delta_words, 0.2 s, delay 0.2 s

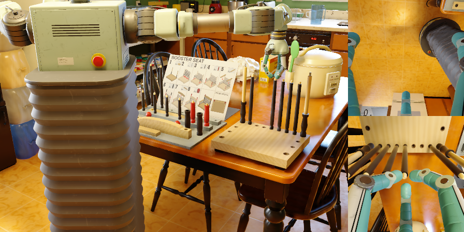R 409 416 1513, 0 100 0, -41 0 91, 15, tips 0 -15 145, 13 7 145, -14 8 145. L -551 248 1762, 0 100 0, 100 0 -2, 142, tips 0 82 147, 71 -41 147, -71 -41 147. Base. Camera 712, -1 36 93, 100 2 0

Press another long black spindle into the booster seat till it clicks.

R left 76 up 58 away 58 ccw 3 open 10t500495501i504502501m496502501 L right 0 tipaway 0 B500500500
